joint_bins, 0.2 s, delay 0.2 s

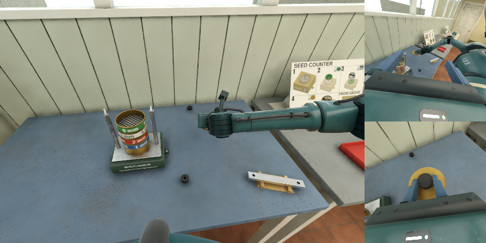R joints 86 41 -106 108 23 -72 -82, 582 -189 146, 80 -15 -58, -18 -98 0, 36. L joints 18 54 60 134 -48 87 1, 239 271 491, 50 -85 -16, -86 -50 -3, 110. Torso joints 458. Base. Head -8 40. Camera 114 -12 546, 76 -11 -64, -14 -99 0

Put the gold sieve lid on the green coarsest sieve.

132 111 136 140 138 102 134 55 128 128 128 128 128 128 128 255 128 128 128 128 128 128
